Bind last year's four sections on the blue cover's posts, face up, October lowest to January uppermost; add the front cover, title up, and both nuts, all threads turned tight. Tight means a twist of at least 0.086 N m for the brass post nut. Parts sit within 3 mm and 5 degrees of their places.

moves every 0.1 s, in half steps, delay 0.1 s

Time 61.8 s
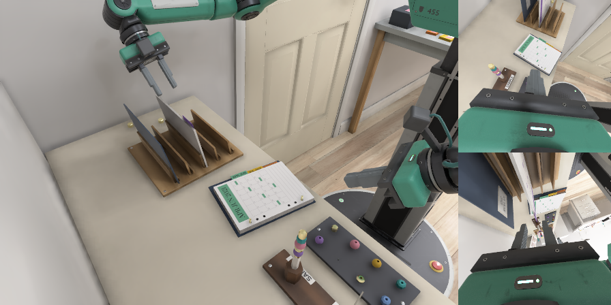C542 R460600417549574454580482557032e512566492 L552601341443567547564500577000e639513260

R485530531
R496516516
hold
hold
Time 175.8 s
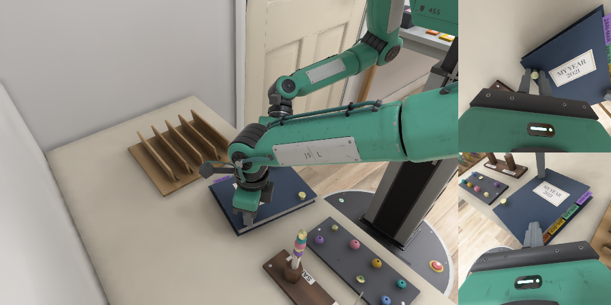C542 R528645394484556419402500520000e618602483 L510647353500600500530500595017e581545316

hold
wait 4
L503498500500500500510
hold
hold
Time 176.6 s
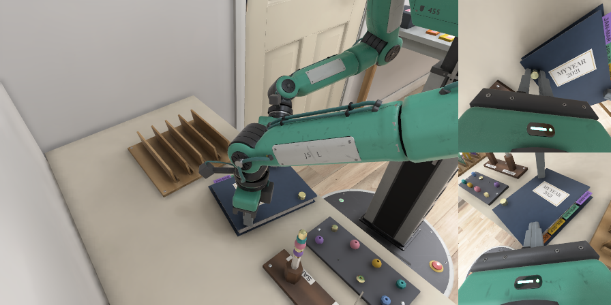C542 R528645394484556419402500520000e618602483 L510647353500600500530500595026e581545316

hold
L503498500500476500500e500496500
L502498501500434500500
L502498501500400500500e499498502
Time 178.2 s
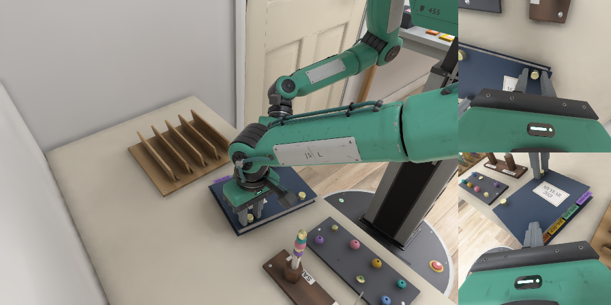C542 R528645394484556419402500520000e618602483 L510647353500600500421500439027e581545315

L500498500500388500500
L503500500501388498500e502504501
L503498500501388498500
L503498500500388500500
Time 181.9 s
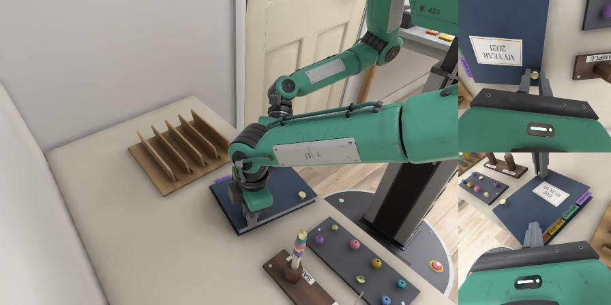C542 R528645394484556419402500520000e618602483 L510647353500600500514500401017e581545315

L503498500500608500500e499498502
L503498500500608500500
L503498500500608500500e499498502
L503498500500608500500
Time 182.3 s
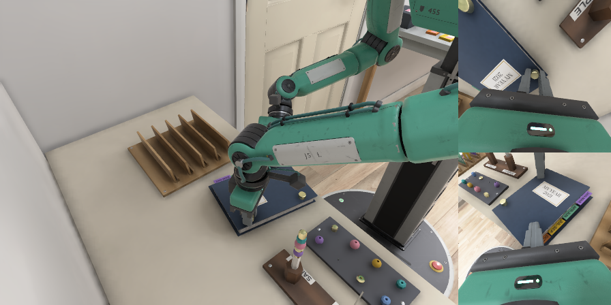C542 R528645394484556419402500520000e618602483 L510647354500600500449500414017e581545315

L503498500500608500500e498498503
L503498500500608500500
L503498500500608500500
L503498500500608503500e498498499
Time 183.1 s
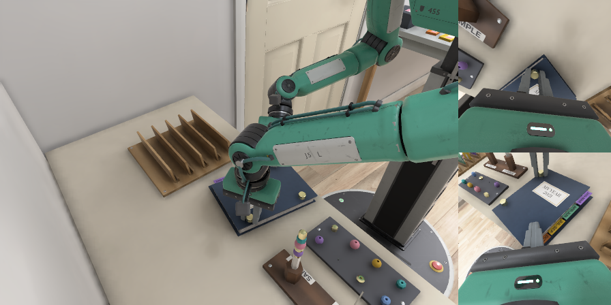C542 R528645394484556419402500520000e618602483 L511647354500600500413500550017e581545315

L501498498499608502500
L501496498500608503500e498498499
L500496500502608501500
L500496500500608500500
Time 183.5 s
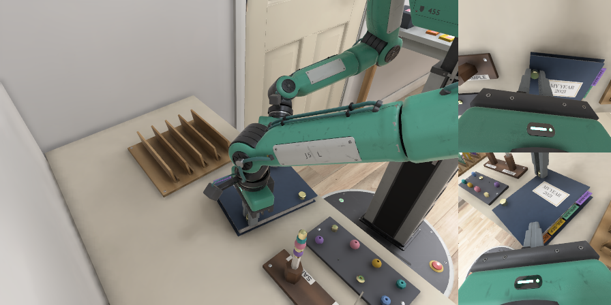C542 R528645394484556419402500520000e618602483 L511647353500600500473500596017e581545315

L502496501499584502500e499498502
L502496501499544502500
hold
hold
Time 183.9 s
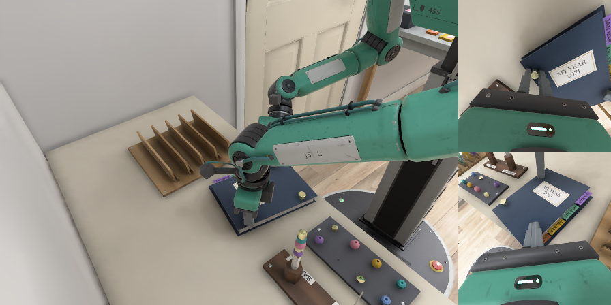C542 R528645394484556419402500520000e618602483 L510647353500600499530501595017e581544316

hold
hold
L502496501502500501510
hold
L503498500500500500500
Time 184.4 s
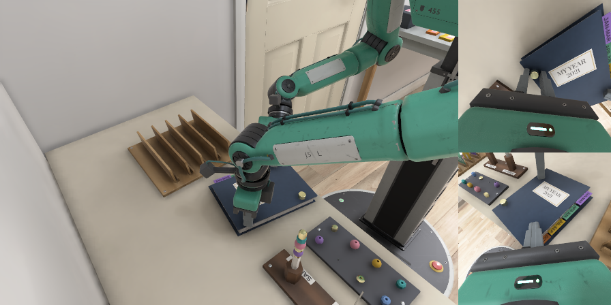C542 R528645394484556419402500520000e618602483 L510647354500600500530500595027e581544315

hold
L503500500500476500500
L501498498500432500500e499500502
L501498498500400500500
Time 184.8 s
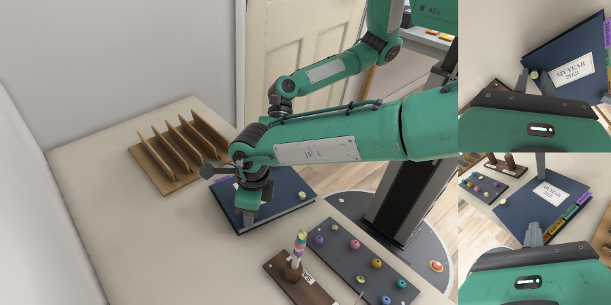C542 R528645394484556419402500520000e618602483 L510647354500600500518500598027e581545315

L501498498500390500500e499500502
L503500500501388498500
L503498500501386498500e499502502
L503498500500386500500
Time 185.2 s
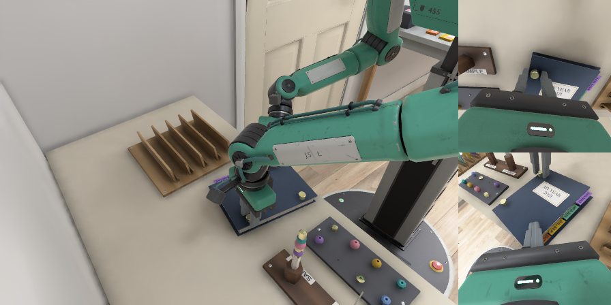C542 R528645394484556419402500520000e618602483 L510647354500600500443500582027e581545316

L500498500500386500500e499500502
L502500501500388500500
L502498501500388500500
L503498500500388500500e499500502
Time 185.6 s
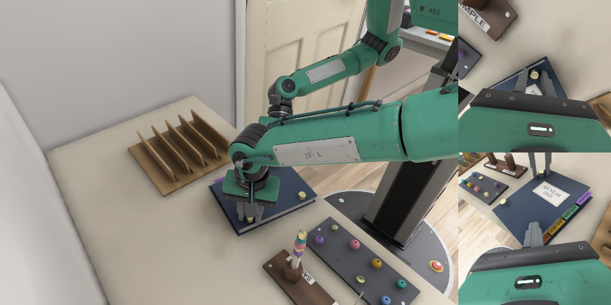C542 R528645394484556419402500520000e618602483 L510647354500600500400500506027e581545315

L503498500501386498500
L500498500501388498500
L503500500500386500500e499502502
L503498500500386500500
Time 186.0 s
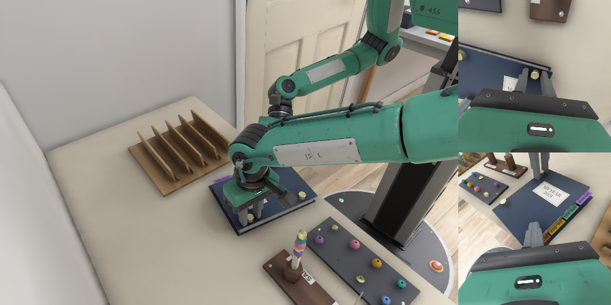C542 R528645394484556419402500520000e618602483 L510647354500600500421500439027e582546315

L503496500500386500500e497498500
L503498500501388498500
L500498500500388500500
L503500500500388500500e499502502
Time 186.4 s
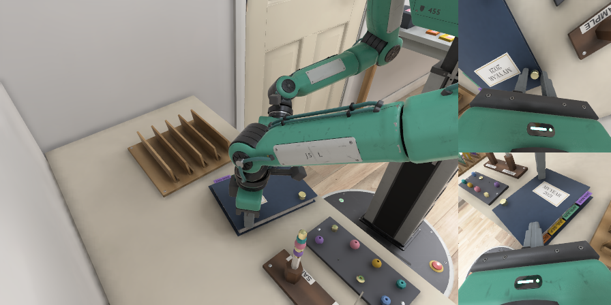C542 R528645394484556419402500520000e618602483 L511647354500600500490500401027e581545315

L503498500500388500500
L502498501501386498500e502500501
L502498501501386498500
L501498498500386500500e499500502
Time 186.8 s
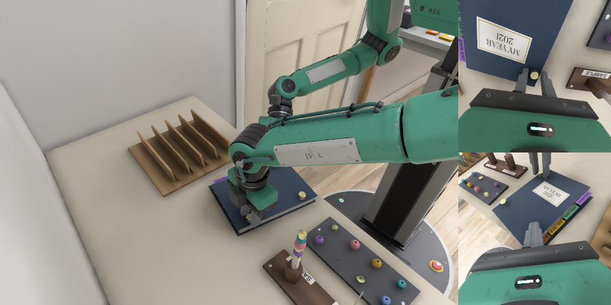C542 R528645394484556419402500520000e618602483 L510647354500600500572500431027e582546315

L501498498500388500500
L503498500500388500500
L503500500500388500500e500502500
L503500500500386500500
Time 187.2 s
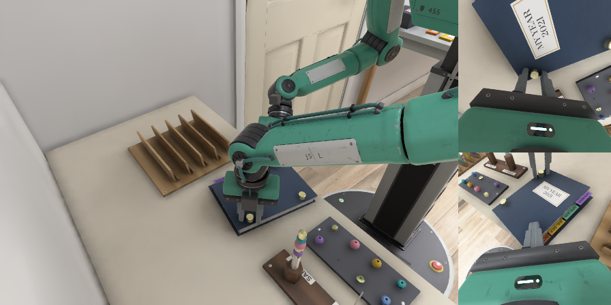C542 R528645394484556419402500520000e618602483 L511647353500600500600500495027e582546315

L502498501500388500500
L502498501500404500500e502502501
L502500501500430500500
L502500501500460500500
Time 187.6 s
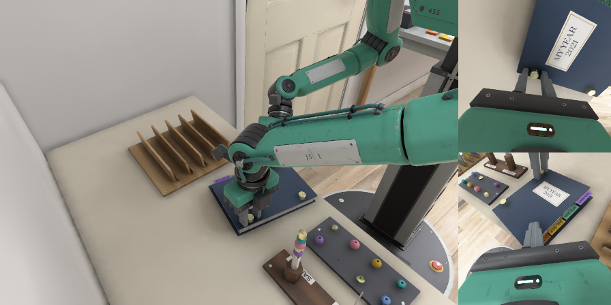C542 R528645394484556419402500520000e618602483 L510647353500600500578500563027e582547315

L504500501
hold
hold
L501498498500500500483
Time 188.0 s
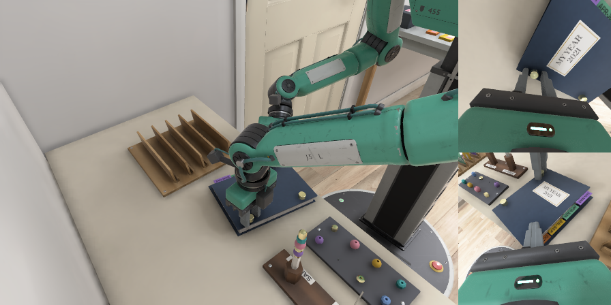C542 R528645394484556419402500520000e618602483 L511647354500600500570500571027e582547315

hold
L502498501
hold
L502498501500524500500
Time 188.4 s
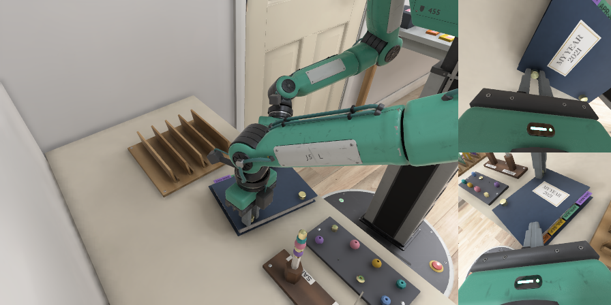C542 R528645394484556419402500520000e618602483 L511647353500600500570500572017e582547315

L502498501502564501500e496496502
L502498501502596501500
L502498501500606500500
L503498502500608500500e498498503
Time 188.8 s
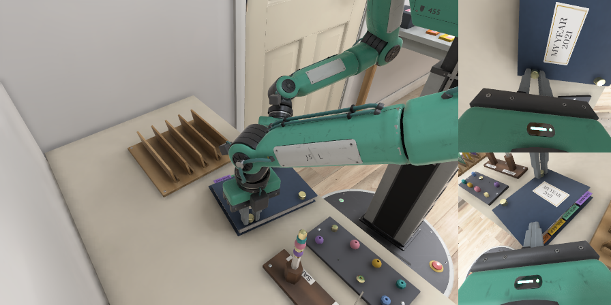C542 R528645394484556419402500520000e618602483 L510647353500600500598500521017e582546315

L503498502500608500500
L503498502500608500500
L503498502502608501500e500500500
L503498502502608501500
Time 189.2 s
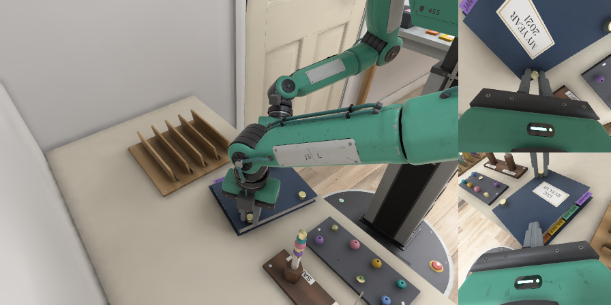C542 R528645394484556419402500520000e618602483 L510647353500600500590500456017e582546315

L504498501500610500500
L504498501500610500500e499498502
L504498501500608500500
L504498501500608500500
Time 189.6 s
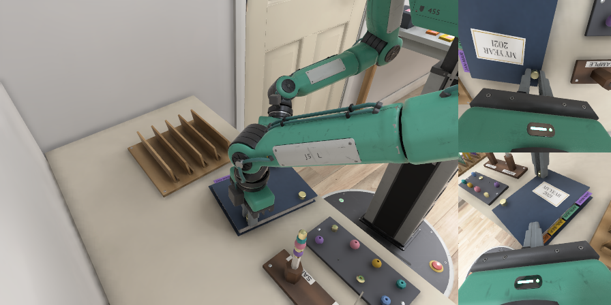C542 R528645394484556419402500520000e618602483 L510647354500600500533500406017e581546315

L504498501500610500500e499498502
L504498501500608500500
L503498500500608500500
L503498500500608500500e503498500
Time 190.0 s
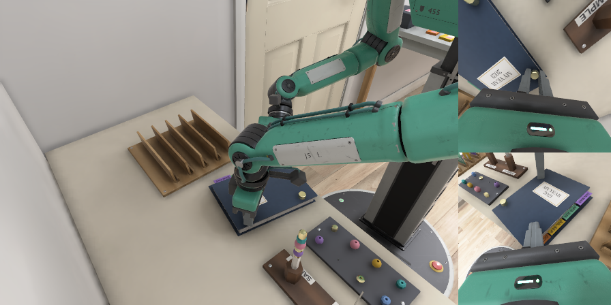C542 R528645394484556419402500520000e618602483 L510647354500600500449500414017e581546315

L503498500500608500500
L503498500500610500500e499496502
L503498500502610501500
L503498500502610501500
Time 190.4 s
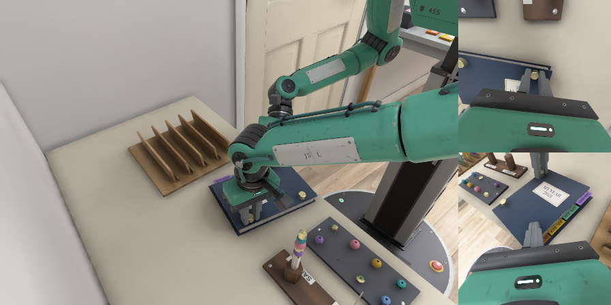C542 R528645394484556419402500520000e618602483 L510647354500600500403500475017e581545316

L503498500499608502500e499498502
L503498500499610502500
L503498500500608500500
L503498500500608500500e499498502
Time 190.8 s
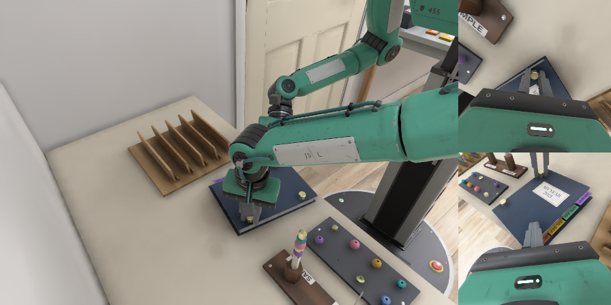C542 R528645394484556419402500520000e618602483 L510647354500600500409500541017e581545316

L503498500500610500500
L503498500500608500500
L503498500502608501500e498498499
L503498500500608503500
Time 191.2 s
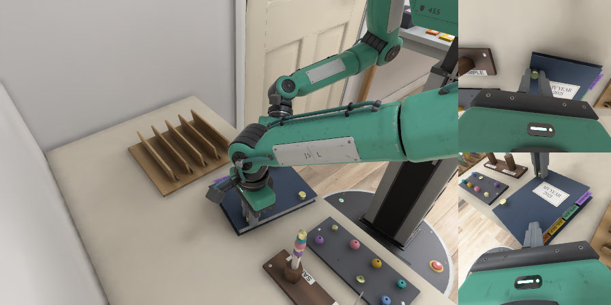C542 R528645394484556419402500520000e618602483 L511647354501600500472500596017e581545316

L501498498499610502500
L500498500500586500500
L502498501500546500500
hold
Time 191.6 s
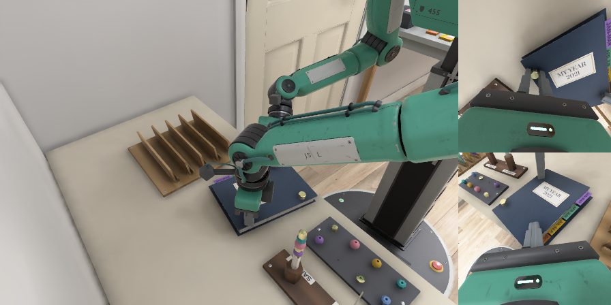C542 R528645394484556419402500520000e618602483 L511647354500600500528500596017e581545316

hold
L503498500502500501518
hold
L503498500500500500500
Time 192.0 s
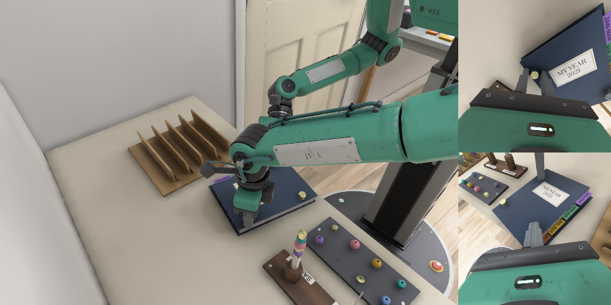C542 R528645394484556419402500520000e618602483 L511647354500600500530500595034e581545315

hold
R503504500 L500494500e495492504
R503488500 L500478500
R503466500503500500531 L502456501
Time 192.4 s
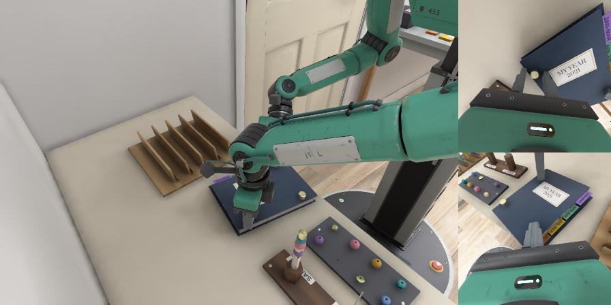C542 R528645394484556419402501520000e618602483 L510646354500600500530500595035e581543315

R503434500 L506430502503498507503
R504418498500500500540 L509410501505494513508e515434442
R504428498500500500500 L510406503508490523500e522428432
R503448500 L514416505511486530505e530434431
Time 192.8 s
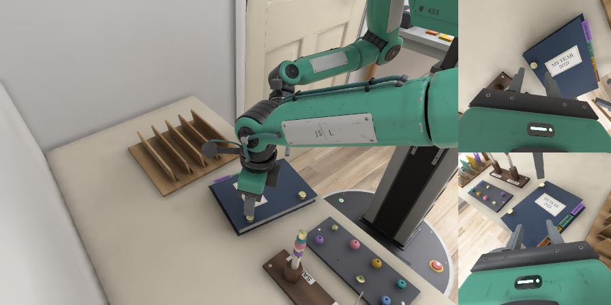C542 R528632394484557419402501520050e619601484 L511632354493600502528500596043e582535308

R503472500 L515424506514486532500e536446432
L515424506514486532505
L515426506513486534500
L517426507513484534505
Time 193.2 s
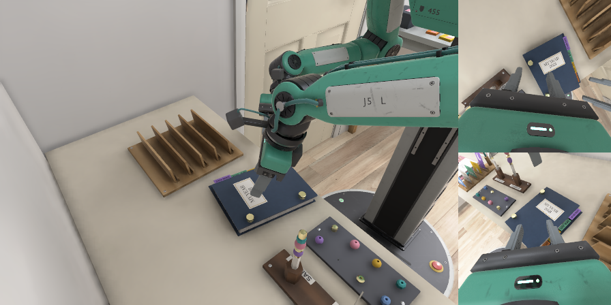C542 R529627394484557419402501520050e619601484 L514614355467594509517496598053e591520291

L515426506514486532500
L514432505512486528500
L512448501508490523500
L509466501506494516500
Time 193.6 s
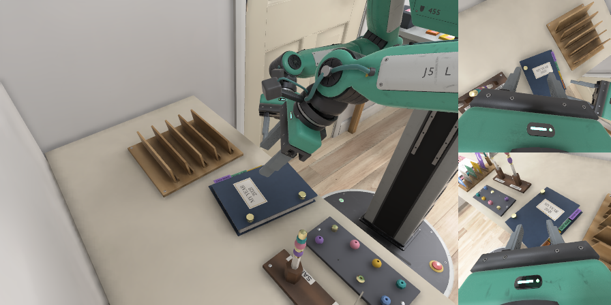C542 R529627394484557419402501520050e619601484 L517601356449585512509491599058e598518284

L506482502
L503492502500498503500
hold
L502500501
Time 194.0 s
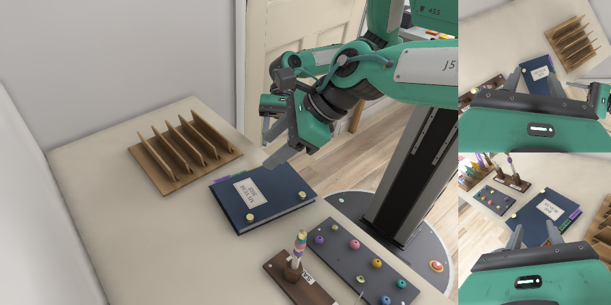C542 R529627394484557419402501520050e619601484 L517598357444582513508490599058e601519281

hold
hold
hold
R503498500 L502500501
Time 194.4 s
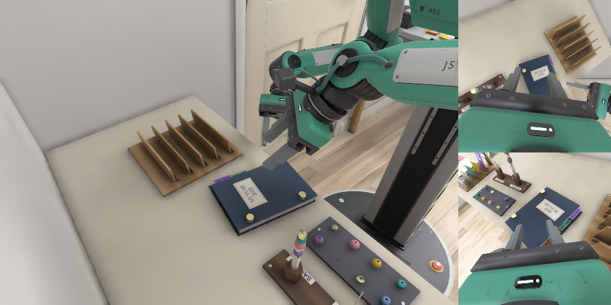C542 R529627394484557419402501520050e619601484 L517598356444582513508490599058e601519281

hold
hold
hold
hold
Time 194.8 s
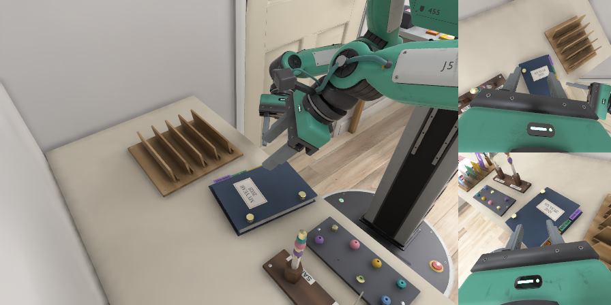C542 R529627394484557419402501520050e619601484 L517598357444582513508490599058e601519281

done
